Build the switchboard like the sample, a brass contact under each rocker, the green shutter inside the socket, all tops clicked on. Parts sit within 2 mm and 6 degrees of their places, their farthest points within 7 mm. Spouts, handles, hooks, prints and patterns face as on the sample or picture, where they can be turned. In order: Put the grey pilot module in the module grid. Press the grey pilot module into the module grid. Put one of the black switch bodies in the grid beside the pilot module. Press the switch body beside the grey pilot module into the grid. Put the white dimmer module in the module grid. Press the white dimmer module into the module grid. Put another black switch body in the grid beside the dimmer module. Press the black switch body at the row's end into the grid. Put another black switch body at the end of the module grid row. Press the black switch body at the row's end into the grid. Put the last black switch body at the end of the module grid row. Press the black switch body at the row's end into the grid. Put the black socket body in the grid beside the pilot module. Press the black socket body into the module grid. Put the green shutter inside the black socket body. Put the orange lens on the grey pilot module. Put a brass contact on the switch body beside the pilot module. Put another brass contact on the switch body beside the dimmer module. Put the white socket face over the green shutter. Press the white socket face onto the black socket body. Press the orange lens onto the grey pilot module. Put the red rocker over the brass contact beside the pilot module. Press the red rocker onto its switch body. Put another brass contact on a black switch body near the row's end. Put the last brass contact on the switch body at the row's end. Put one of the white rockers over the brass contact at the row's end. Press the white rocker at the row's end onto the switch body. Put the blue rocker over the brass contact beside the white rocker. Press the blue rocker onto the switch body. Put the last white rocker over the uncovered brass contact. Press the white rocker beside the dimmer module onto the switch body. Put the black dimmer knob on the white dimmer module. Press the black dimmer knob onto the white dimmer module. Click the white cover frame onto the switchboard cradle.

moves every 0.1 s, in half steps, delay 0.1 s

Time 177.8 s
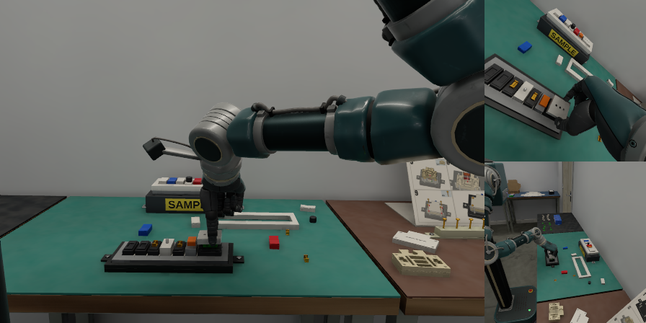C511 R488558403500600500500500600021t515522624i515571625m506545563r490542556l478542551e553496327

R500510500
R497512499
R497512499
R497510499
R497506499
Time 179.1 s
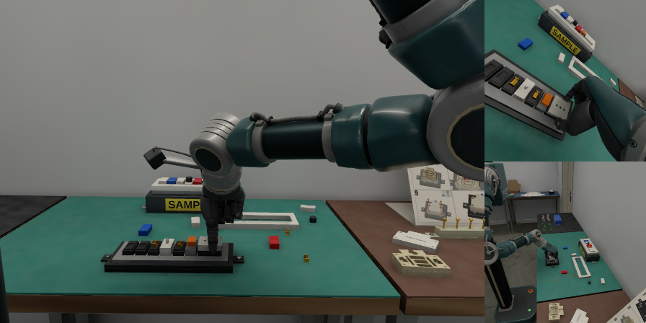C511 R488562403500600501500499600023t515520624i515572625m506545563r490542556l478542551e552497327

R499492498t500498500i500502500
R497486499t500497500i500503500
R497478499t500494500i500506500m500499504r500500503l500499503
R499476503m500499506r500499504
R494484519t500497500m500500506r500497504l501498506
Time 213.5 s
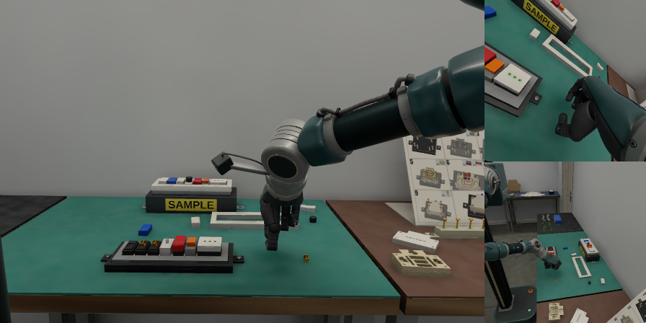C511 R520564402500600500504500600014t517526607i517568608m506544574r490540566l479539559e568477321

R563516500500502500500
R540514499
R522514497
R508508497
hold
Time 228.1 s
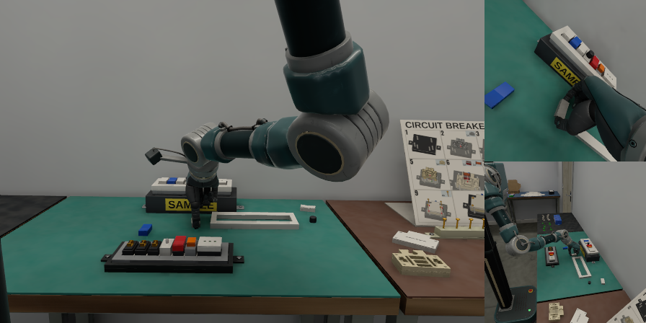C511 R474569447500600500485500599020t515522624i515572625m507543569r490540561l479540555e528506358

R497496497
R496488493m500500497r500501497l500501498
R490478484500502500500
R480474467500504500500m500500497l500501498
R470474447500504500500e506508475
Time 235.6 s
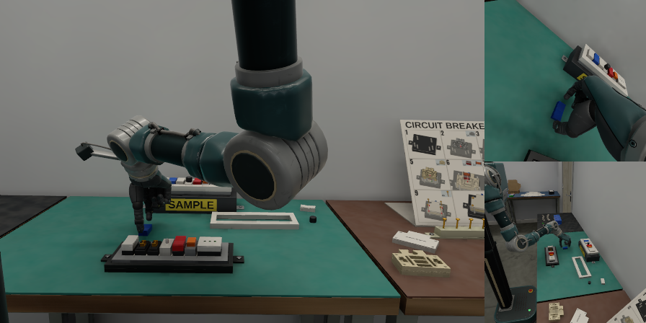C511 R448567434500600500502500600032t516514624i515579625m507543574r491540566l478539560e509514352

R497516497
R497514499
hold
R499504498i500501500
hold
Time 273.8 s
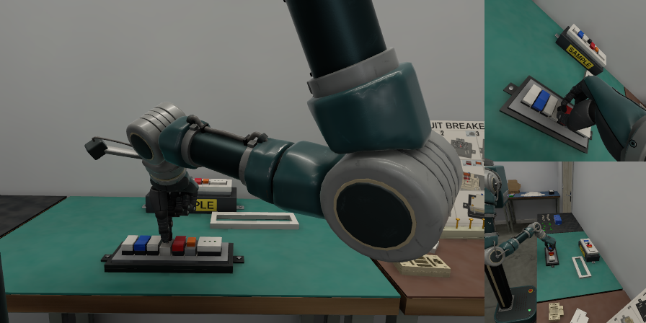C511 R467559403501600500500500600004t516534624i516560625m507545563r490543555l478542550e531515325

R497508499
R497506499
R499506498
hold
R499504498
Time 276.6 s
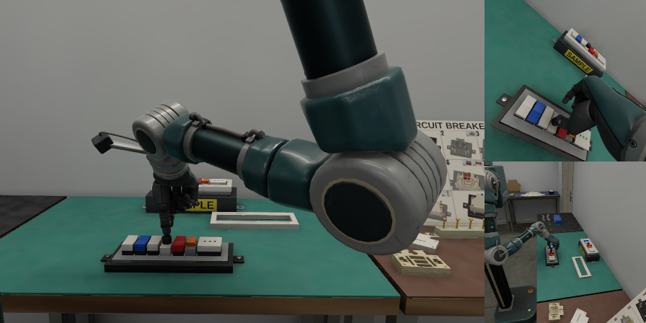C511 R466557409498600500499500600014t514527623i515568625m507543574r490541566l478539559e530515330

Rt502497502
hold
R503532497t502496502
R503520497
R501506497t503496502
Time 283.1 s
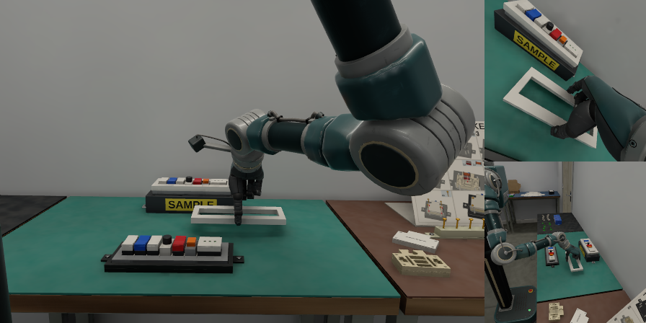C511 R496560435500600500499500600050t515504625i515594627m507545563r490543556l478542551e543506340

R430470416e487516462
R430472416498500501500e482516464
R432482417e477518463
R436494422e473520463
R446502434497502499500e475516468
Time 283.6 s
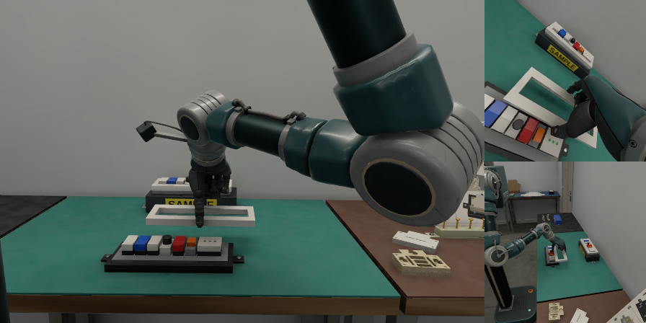C511 R478553413500600499499501600050t515504625i515594627m507545563r490543556l478542551e538512330

R457506447e478512473
R471510465
R482512477
R491506491
hold
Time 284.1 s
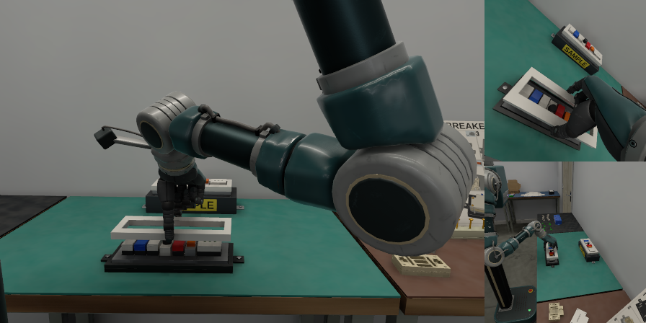C511 R469555402500600498500502600050t515504625i515594627m507545563r490543556l478542551e533514325

R497500499
hold
hold
hold
R497510499
R497522499
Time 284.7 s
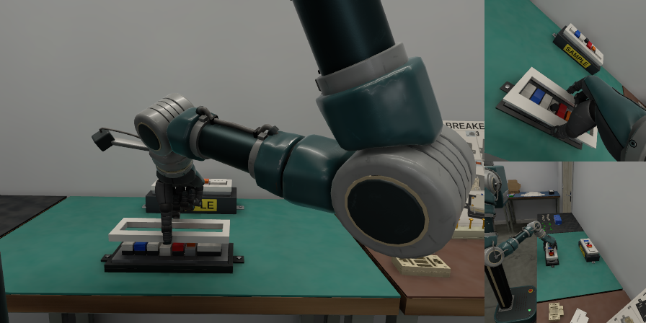C511 R469556402500600498500502600050t515504625i515594627m507545563r490543556l478542551e533514325

R497524497
R499520496
R499516498
R499516498498500501500
R497514499
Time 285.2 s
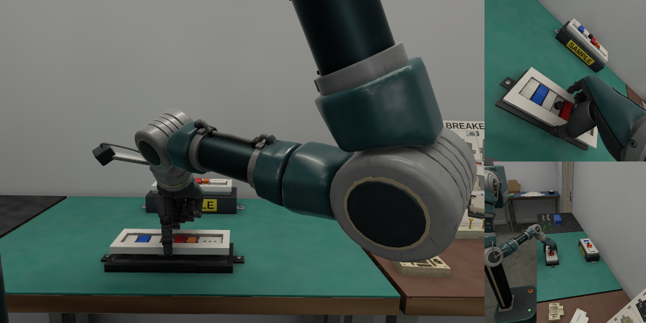C511 R469562402500600498500502600050t515504625i515594627m507545563r490543556l478542551e533514324

R497512499
R497508499
R497506499
hold
hold
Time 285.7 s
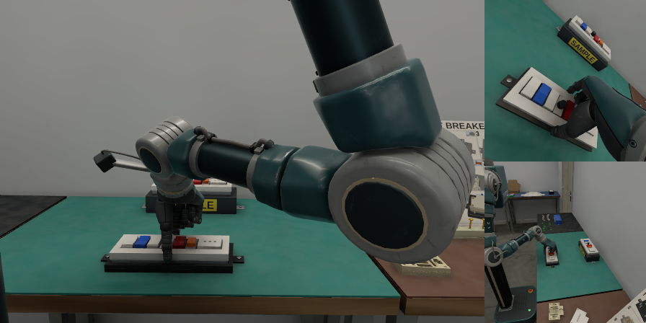C511 R469564402500600498500502600050t515504625i515593627m507545563r490543556l478542551e532514324

Rt500519499i501481501
Rt501527498i502472501
R499504498t501528497i502471500
R499508498t501529497i502470499
R499512498
R499516496i502471499
R499516496
hold
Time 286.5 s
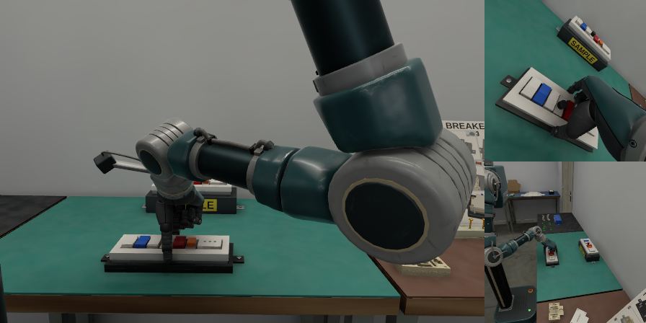C511 R469565402499600498500502600050t514504625i515592627m507545563r490543556l478542551e532514323

hold
R499518498
R499522498
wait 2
R501526496
R501528496
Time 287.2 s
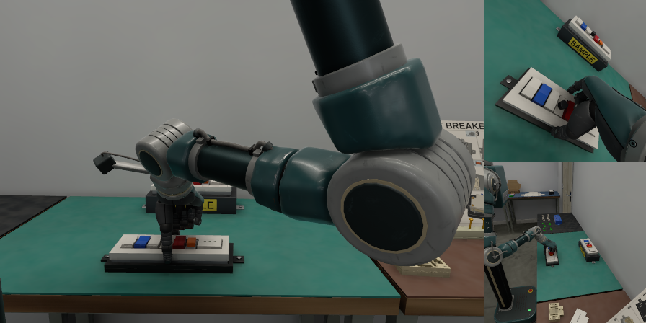C511 R469565402499600499500501600050t514503625i515592627m507545563r490543556l478542551e532514323

R501528496
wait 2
R501532496
R501534496
R501534496
hold
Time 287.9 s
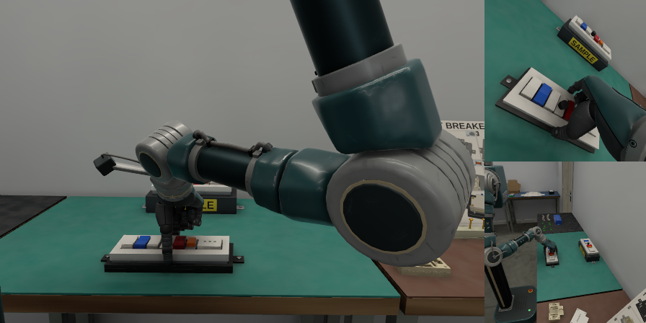C511 R469565402499600499500501600050t513503624i514591627m507545563r490543556l478542551e532514323

hold
R501516496499500498500t501516500i501486501
R499502498500500500500t500501500i500500501
R497502499t500499500i500501500
R499502498t500498500
R499498498t500498500i500501500
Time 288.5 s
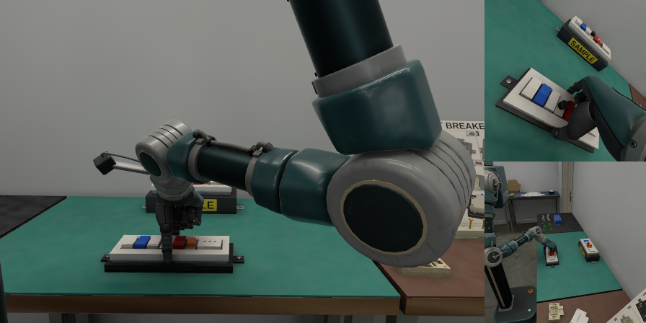C511 R469565402499600499500501600053t513501624i514594627m507545563r490543556l478542551e532515323

R499492498t500498500i500502500
R497478499t501489499i501508498m500499504r500498504l501498502
R497464499t502489499i501508498m500498507r500499503l500499503e510496511
R497446505t502491499i501509497m500498507r500498507l501498506
R499436511m500500506r500499505l500499504
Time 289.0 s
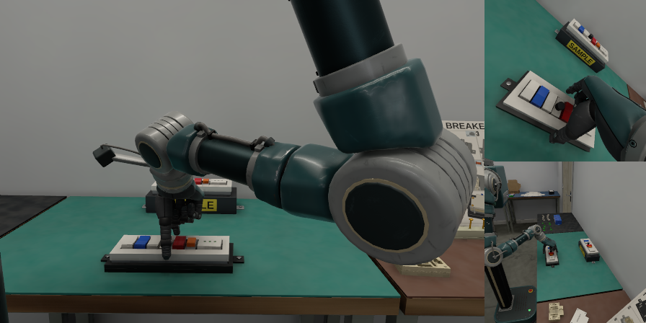C511 R469559402499600499500501600067t514490623i515601625m507544568r490542559l478541553e533514325

R498436520m500500504r500500504
R498442524m499500503r500500502l500500502
R497456522r500500502
R497472518
R499486509r500499501l500500501
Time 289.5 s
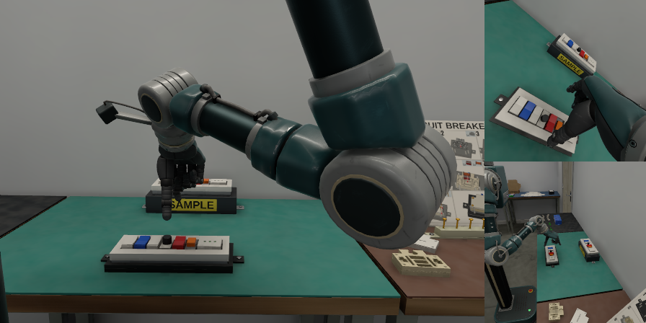C511 R469545408499600499500501600070t515487623i515601625m506543574r490541565l478540558e532514332

hold
hold
hold
R497500499l501499501
hold
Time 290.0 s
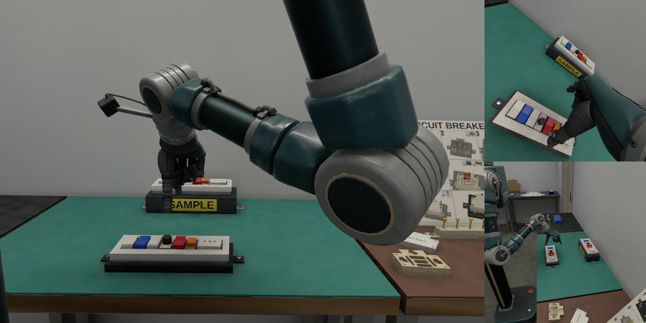C511 R469543409499600499500501600070t515487623i515601625m506543574r490540566l478540559e532514332

hold
hold
hold
hold
hold
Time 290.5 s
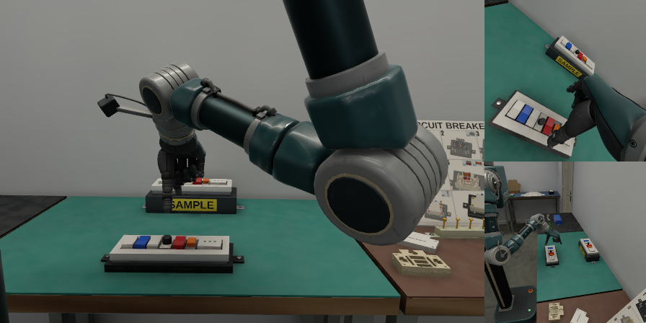C511 R469543409499600499500501600070t515487623i515601625m506543574r490540566l479539560e532514333

done
